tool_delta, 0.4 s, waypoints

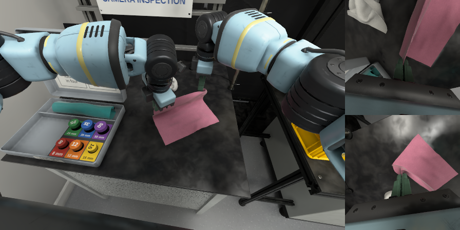R 111 356 444, 0 100 0, -22 0 -98, 2. L -54 358 340, -14 96 23, 52 27 -81, 2. Base. Head 8 50. Camera 458, 0 77 64, 100 0 0

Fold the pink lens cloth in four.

R520522518500500499498 L499535509522500500498 B500500500
